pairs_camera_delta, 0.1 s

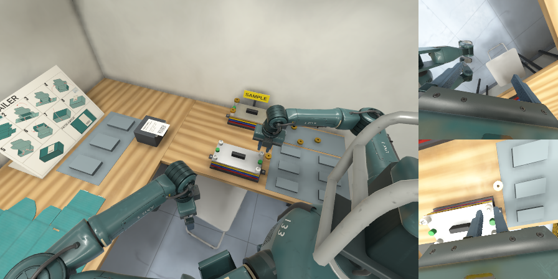R 228 36 870, 1 55 84, 95 25 -18, 24. L -75 221 665, -2 63 78, -30 -75 60, 110. Base. Camera 1654, 2 -63 -77

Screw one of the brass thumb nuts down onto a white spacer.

R: position x=+16 y=-1 z=+14 rotation rx=-2.0 ry=-0.5 rz=+0.4 grip=+14 | base forward=+0 left=+0 turn_left=+0.0
